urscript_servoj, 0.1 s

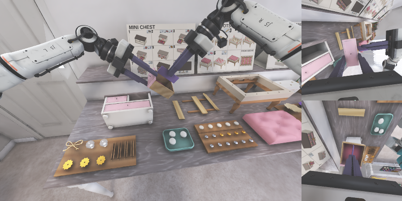R joints 99 30 -74 65 -65 90 -49, 563 -87 283, 1 56 -83, -100 0 -1, 3. L joints 94 35 -82 78 -47 64 37, 542 1 265, 0 -82 -57, 0 -57 82, 49. Torso joints 292. Base. Head 0 42. Camera 154 0 488, 74 0 -67, 0 -100 0
servoj([1.7236, 0.5225, -1.2845, 1.1345, -1.1315, 1.5686, -0.8523]) # right
rq_move(249) # right
servoj([1.6427, 0.6034, -1.4353, 1.3552, -0.8188, 1.1097, 0.6450]) # left
rq_move(157) # left
set_torso([0.292])
set_base([0.000, 0.000, 0.0000])
set_head([0.0016, 0.7342])

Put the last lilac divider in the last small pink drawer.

servoj([1.7122, 0.5233, -1.2881, 1.1531, -1.1380, 1.5533, -0.8440]) # right
rq_move(244) # right
servoj([1.6423, 0.6044, -1.4346, 1.3566, -0.8183, 1.1085, 0.6445]) # left
rq_move(177) # left
set_base([0.000, 0.000, 0.0001])
